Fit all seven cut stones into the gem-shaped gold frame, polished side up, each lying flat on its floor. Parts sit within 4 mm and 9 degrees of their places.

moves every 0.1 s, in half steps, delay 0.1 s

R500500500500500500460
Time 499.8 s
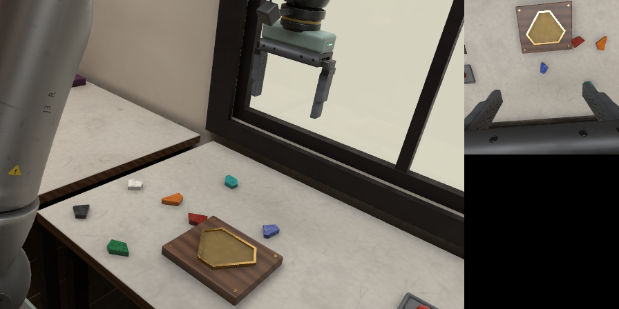C527 R530558419500600500421500562110e463502358

R495504503500500500460
R487510508500502500460
R471528518500502500472
R455550530500504500500
R442568536500506500500
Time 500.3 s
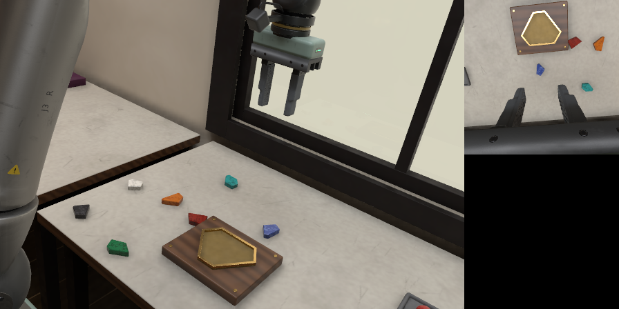C527 R525562422500600500422500563044e461502358

R437580539500506500500
R434588542500506500500
R434594542500506500500
R435596540500506500500
R435600540500506500500
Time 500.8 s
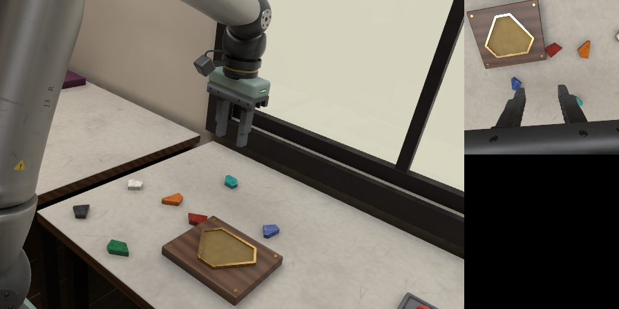C527 R508586433500600500426500567044e458502361

R434604542502506501500
R434606542502506501500
R437604541500506500500
R440600538500506500500
R453580529
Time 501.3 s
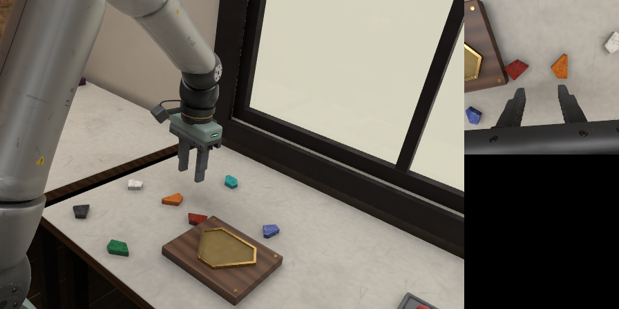C527 R490615445500600499430501571044e460507373

R469552520502502501500
R484528510
R495510503
hold
R500498500
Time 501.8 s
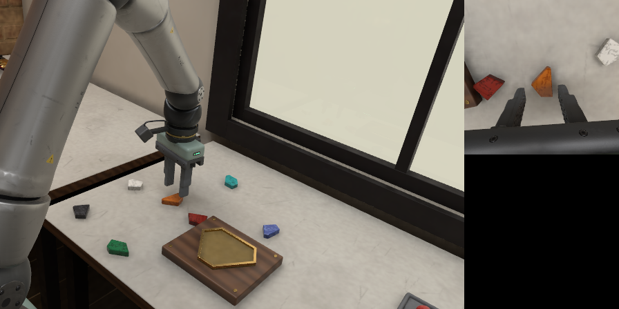C527 R484625448500600500431500573044e461511381

hold
R500508500
R500520500
R500528500
R500526500
R500520500
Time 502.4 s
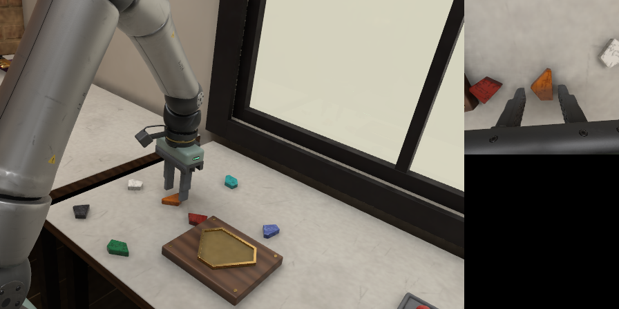C527 R484629448500600500431500573044e461512383

R500514500
R500508500
hold
R500500500500502500482
hold
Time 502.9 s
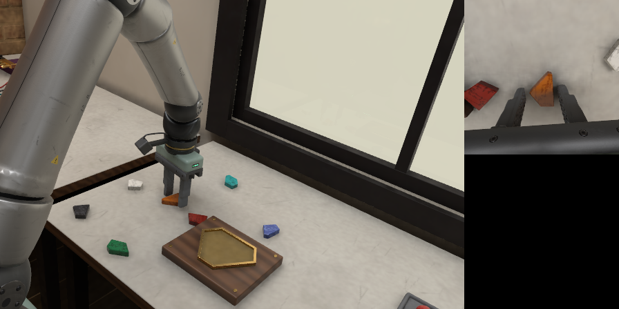C527 R484632448500600500431500573043e462513385

hold
hold
R500500500500500500494
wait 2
R504486493500488500500
R512470483500472500500
R523454465500448500500
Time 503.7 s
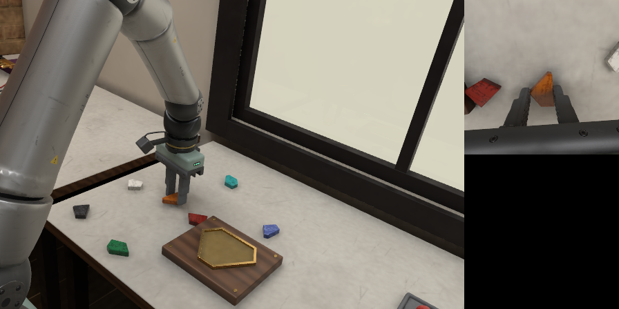C527 R485630447500600500427500568031e462512384

R535446454500428500500
R540456446500414500500
R541476442498408499500
R544492440498406499500
R544498440500406500500
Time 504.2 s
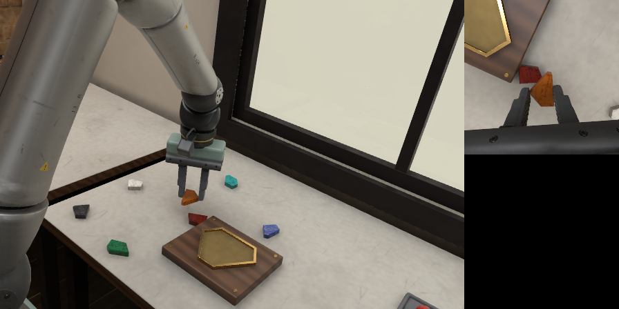C527 R496620432500600500400500492031e466506367

R543500442500406500500
R541500442500406500500
R543500442500404500500
R544498440500404500500
R542500440500406500500
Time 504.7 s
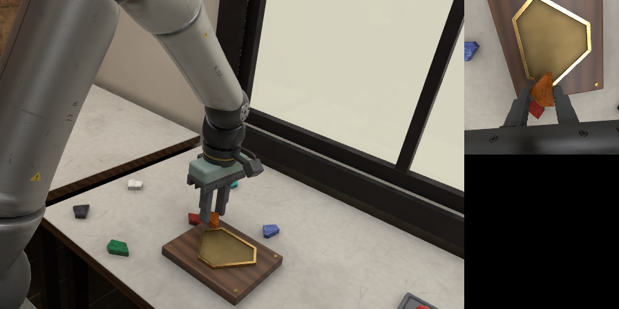C527 R507620417500600500437500422031e469504359

R541500442500406500500
R541500444500410500500
R537502449500418500500
R526506464501440498500
R517510478501462498500
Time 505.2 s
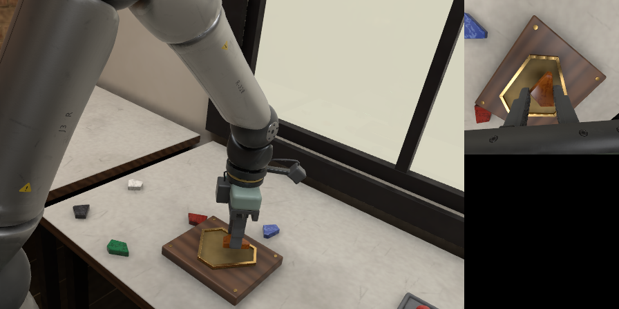C527 R517620402500600500514500401031e472504350

R507506490498482499500
hold
R499500502500500500500
hold
R500502500
R500506500500498500500
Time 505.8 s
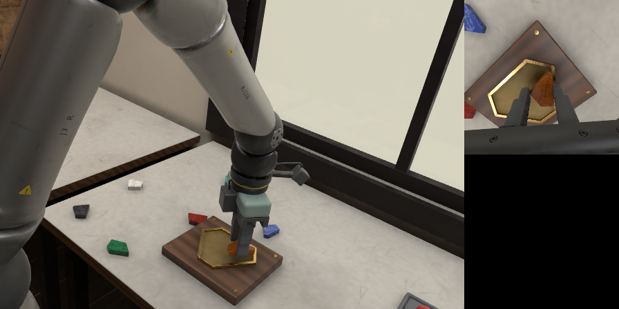C527 R519622400500600500526500403031e473504349

R500508500
R500510500
R498512499
R498512499
R500510500
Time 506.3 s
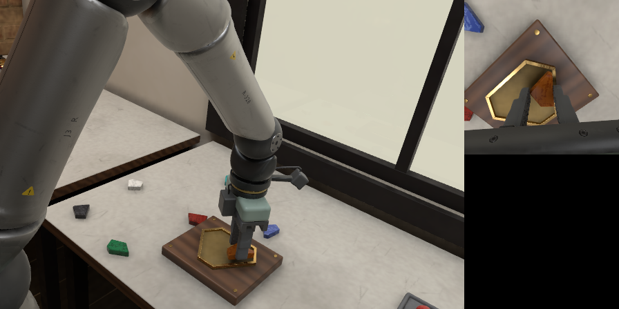C527 R519624400500600500526500404031e475505349

R500508500
R500506500
R500504500
R500504500500500500510
R500502500500500500505
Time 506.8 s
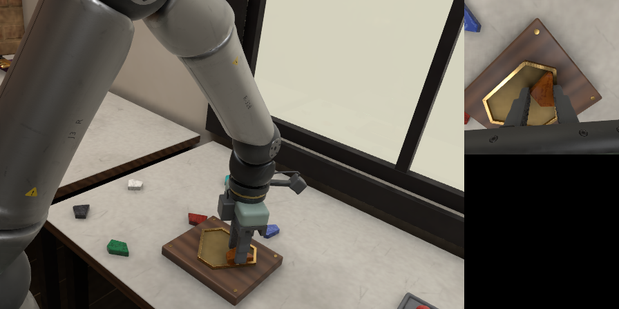C527 R518626400500600500526500404031e476505350

hold
hold
hold
hold
R500486500
R498474499
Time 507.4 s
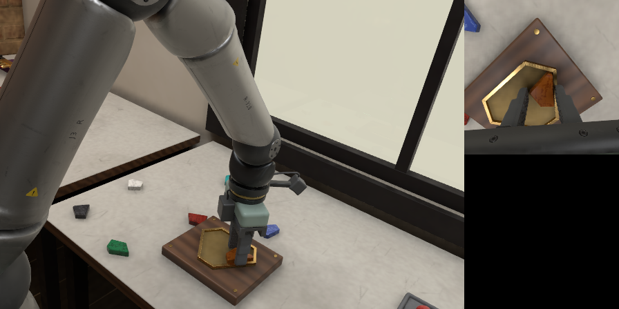C527 R518626400500600500526500404036e476505350

R485474502500508500500
R468484502500520500511
R436492505500540500500
R408496507500558500500
R390500509500566500500
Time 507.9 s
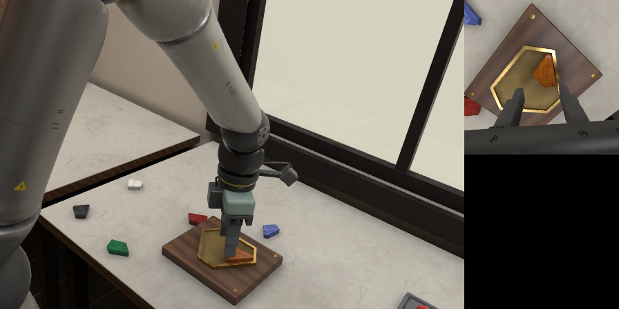C527 R511621401500600500510500401047e468502349

R384500510500570500500
R384500510500572500500
R384504510499572502500
R388518509501570503500
R397532507502564501500
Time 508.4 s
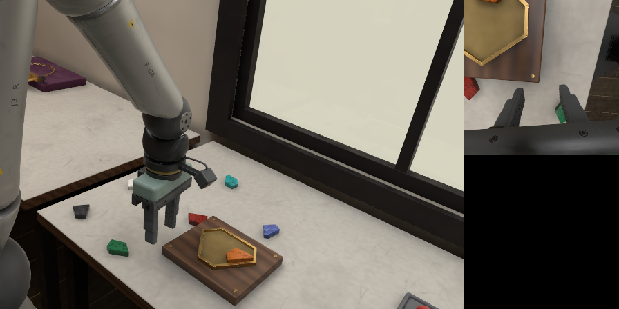C527 R476622404501600500441500419047e447498348

R425530506499548502500
R455522505499530502500
R480510502
hold
hold
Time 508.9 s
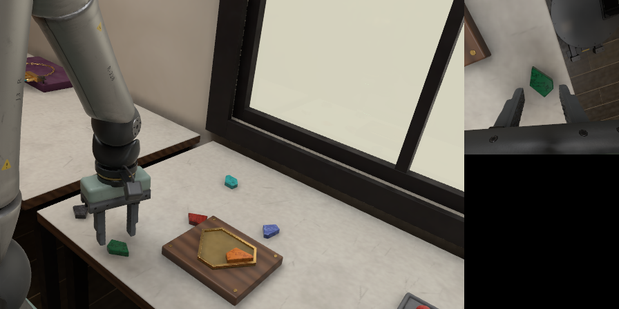C527 R462628405500600500419500441047e447498350

hold
R500514500500502500500
R500528500
R502524501
R500512500
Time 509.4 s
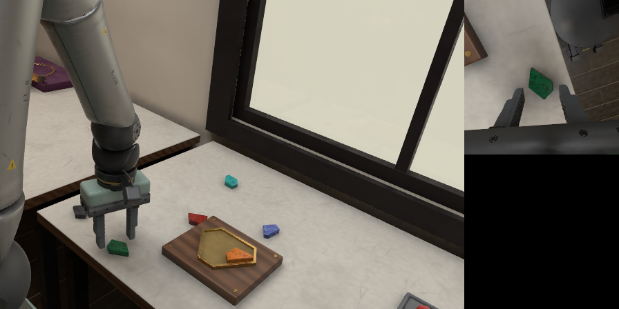C527 R462631405500600500419500442047e450499353

R500504500
hold
hold
R500500500500500500482
hold
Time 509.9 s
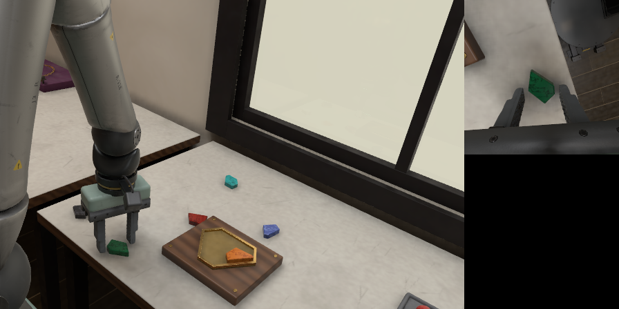C527 R462632405500600500419500442047e452499354

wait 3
R500500500500500500494
hold
hold
R516486501500502500500
R537472503500508500500
R568454503500516500500
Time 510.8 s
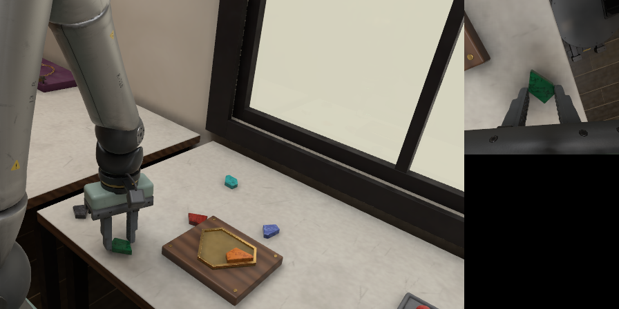C527 R464630405500600500418500443034e451499353

R597446505500522500500
R616454505500526500500
R623472507500528500500
R626488506500528500500
R624498505501528498500e575520515
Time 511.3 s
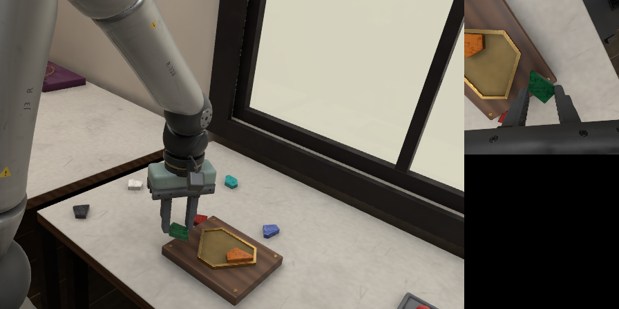C527 R493619407499600500407499463034e455499350

R620502506501528498500
R610502505500524500500
R579508504498516499500
R547514502499512497500
R520510502
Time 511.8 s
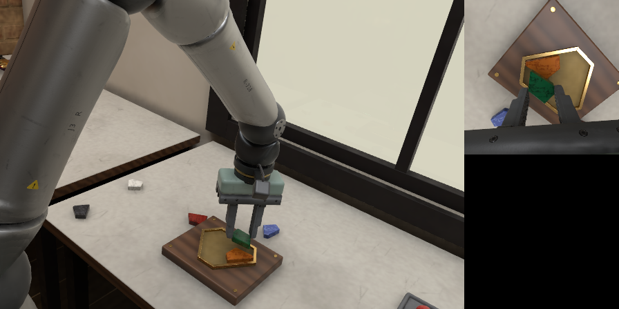C527 R521621407499600499401499483034e473505354

hold
hold
hold
R499502502
R499506502
R500508500
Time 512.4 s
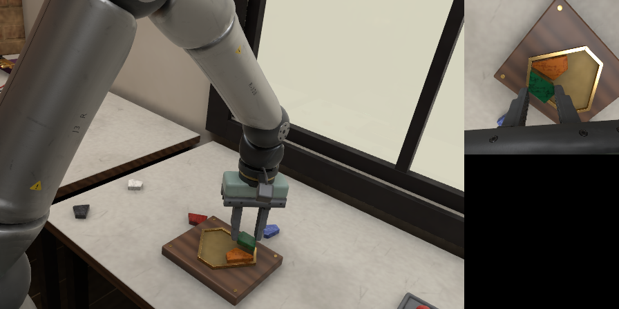C527 R522622408500600500401500485034e475506355

R498510499
R498512499
R500512500
R500510500
R500508500
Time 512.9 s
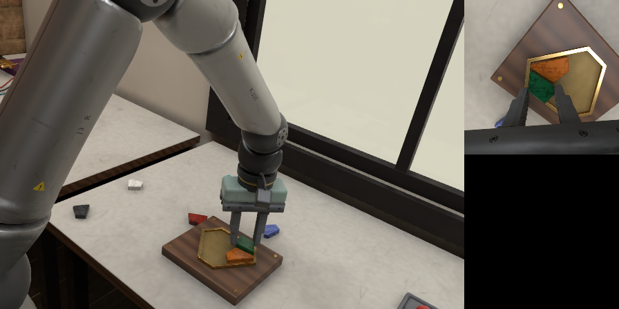C527 R522625408500600500401500485034e477507356

R500506500
R500504500
R500502500500500500510
R500502500500500500505
hold
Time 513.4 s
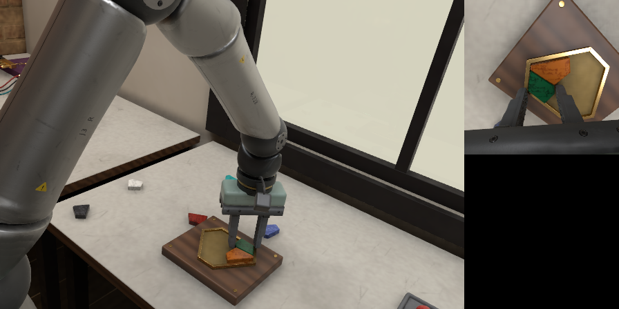C527 R522626408500600500401500485044e478507357

hold
hold
hold
R500486500
R502474501
R506474508500510500500
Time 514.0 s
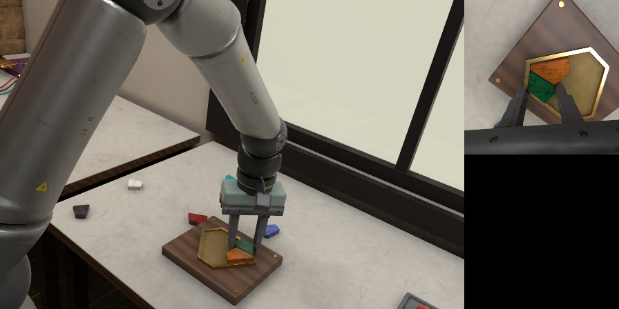C527 R522625408500600500401500485039e477507356

R511484518500522500503
R519492533500540500500
R530498545500558500500
R537500556500570500500
R538504558500574500500
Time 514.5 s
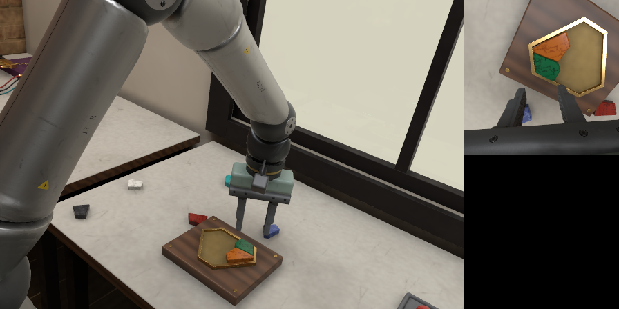C527 R526621415500600500401500514042e478509360

R535518557500572500500
R532532552500566500500
R523530539501550498500
R516522524503530499500
R507510511503514499500
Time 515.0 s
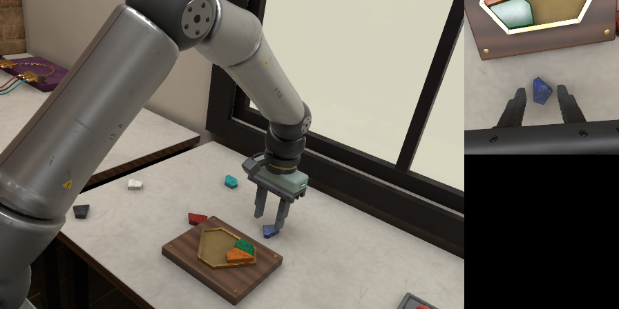C527 R536627429500600499430500571042e486518374

R504504501500504500500
R500500500
hold
R498502499
R498514499
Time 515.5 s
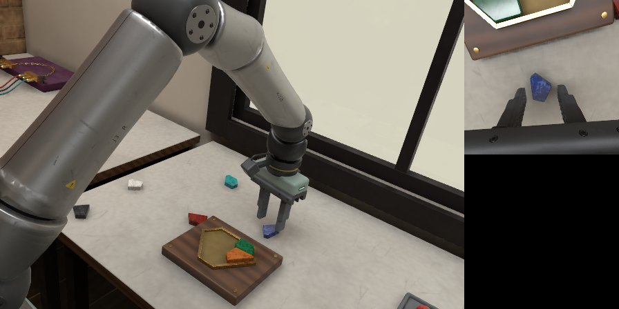C527 R536628430500600500432500574042e486518375

R500524500
R502522501
R500512500
hold
R500502500
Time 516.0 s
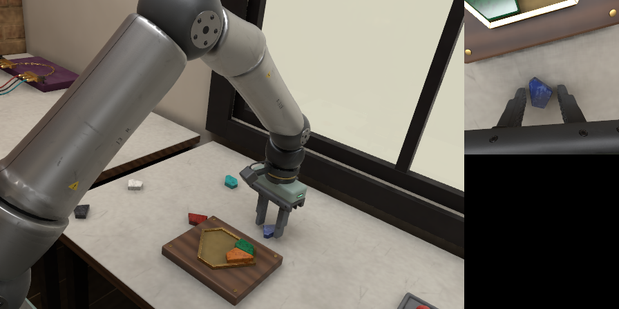C527 R536632430500600500432500573042e487520376

R500502500500500500482
hold
R500500500
hold
R500500500500500500494
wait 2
R497486497500488500500
R490470493500472500500
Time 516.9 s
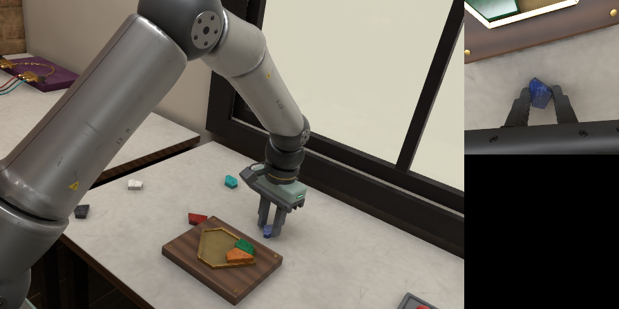C527 R536632430500600500431500573030e487519375

R481454488500448500500
R473444485500426500500
R467454483500412500500
R466472481500406500500
R466488481500402500500
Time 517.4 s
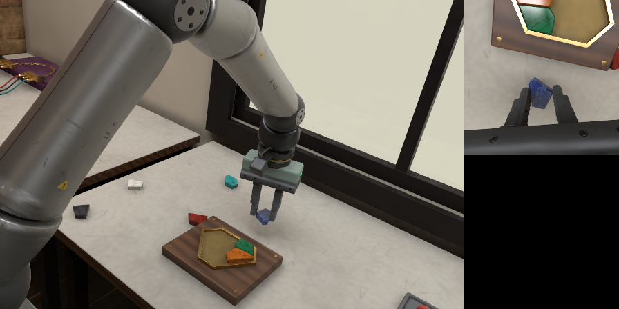C527 R531621427500600500404500527030e483513367

R466496481499402502500
R466500481499404502500
R466502481500404500500e498490468
R464500480500404500500e498490468
R466500481500404500500
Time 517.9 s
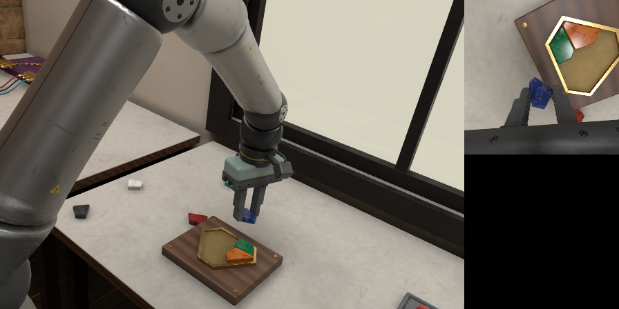C527 R521620421500600500421500439030e481509359

R466500481500404500500
R466500481500404500500
R468500482500408500500
R470502482499416502500
R479508487500438500500
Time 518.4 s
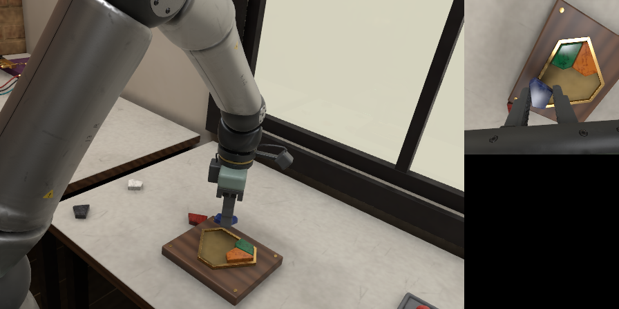C527 R512620416500600500499500400030e479507351

R487514494500462500500
R494510498
R498504499500496500500
hold
hold
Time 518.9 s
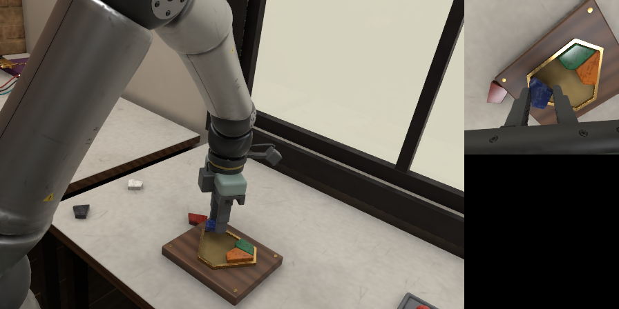C527 R508622414500600500532500405030e480507349

hold
R500504500
R500510500
R500512500
R500510500
R500510500
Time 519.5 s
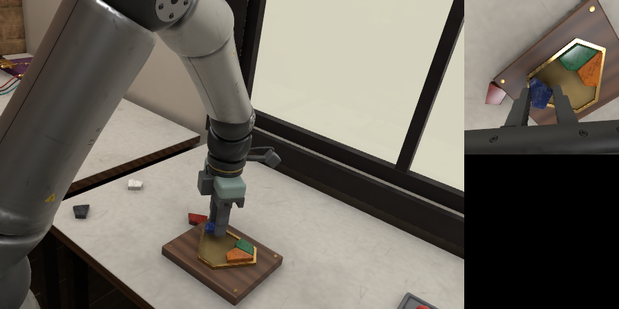C527 R508624414500600500532500405030e481508350

R500510500
R500510500
R500508500
hold
R500502500500500500510
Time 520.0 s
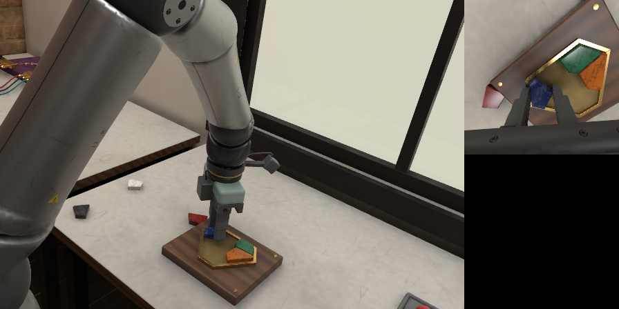C527 R508626414500600500532500405030e482508351

R500500500500500500505
R500500500
hold
hold
hold
R500486500
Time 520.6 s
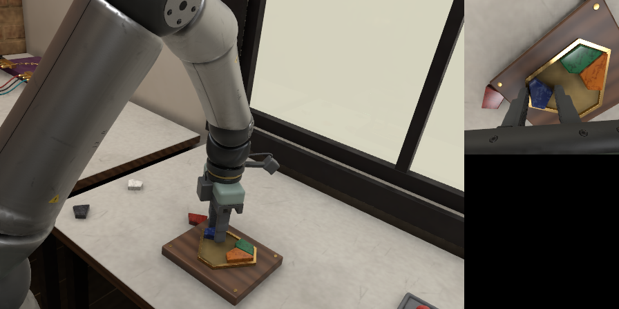C527 R508626414500600500532500405035e482508351

R497474501
R484476503500510500500
R467484506500524500509
R435492513500548500500
R406496519500568500500
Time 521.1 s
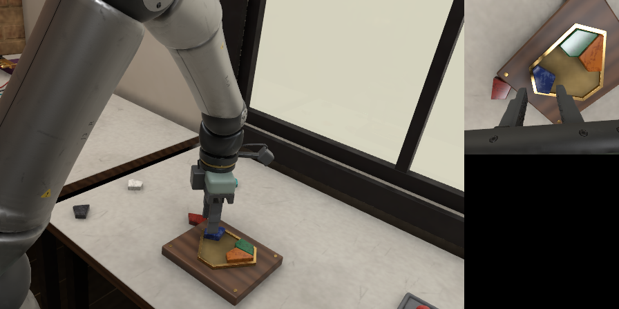C527 R503621415500600500519500402044e477506350

R388500523500580500500
R381500525500586500500
R380500523499588502500
R380500523499588502500
R381500525500588500500
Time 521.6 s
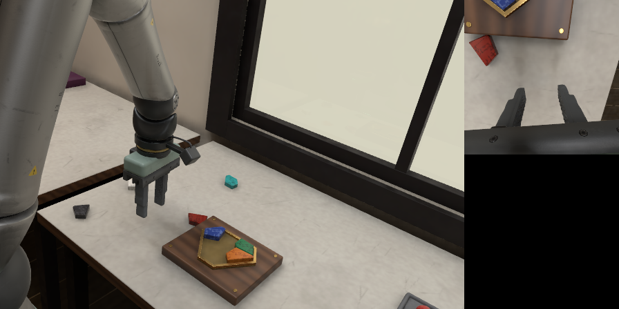C527 R468621423500600500437500422044e458501357

R381502525500588500500
R386518523500584500500
R397532522499578502500
R424530516501558503500
R453520508502536501500
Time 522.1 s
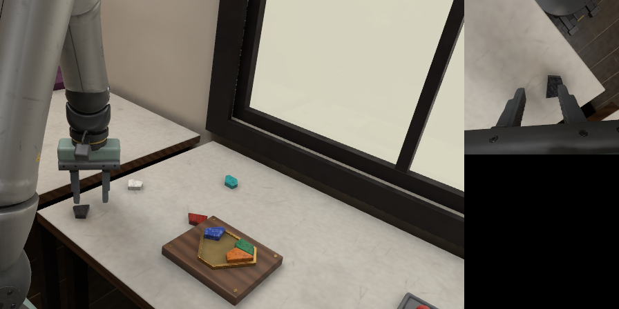C527 R441626429500600499402500479044e452502365

R478512504
R495504503500504500500
hold
hold
R500514500
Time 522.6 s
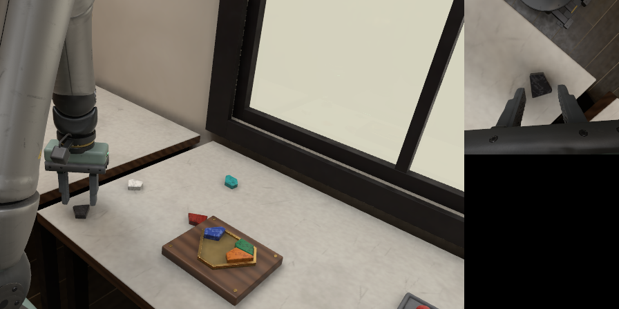C527 R437628429500600500400501490044e451503369

R500526500
R500524500
R500512500
R500504500500502500500
hold
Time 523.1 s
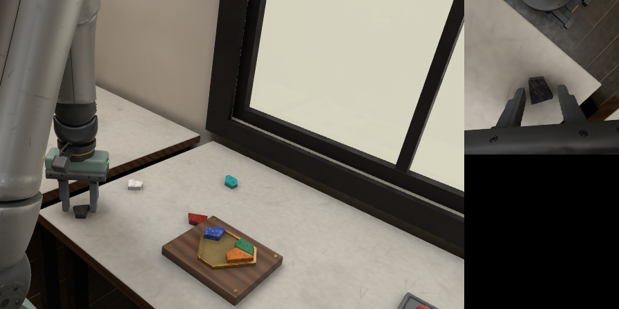C527 R437632429500600500400500490044e452505372

hold
R499500502500500500482
hold
R500500500
hold
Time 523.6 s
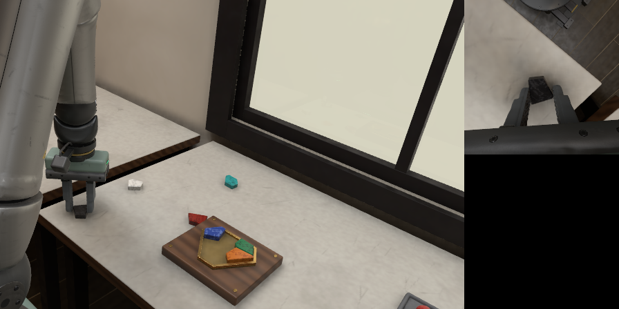C527 R437632430500600500400500491031e452505373

hold
R500500500500500500494
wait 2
R514486496500496500500
R532470493500490500500
R561454486500482500500
R586446481500474500500
R601456477500470500500
